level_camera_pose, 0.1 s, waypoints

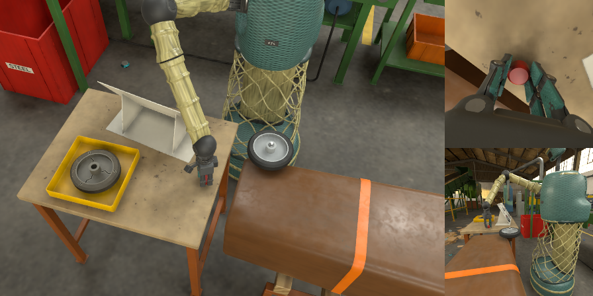R -30 1372 820, 0 100 1, -22 -1 97, 35. Base. Camera 1400, 2 82 58, 100 -3 0
R493843455500600501478499597035 B500500500

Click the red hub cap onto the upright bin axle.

R493834456500600501477499597025
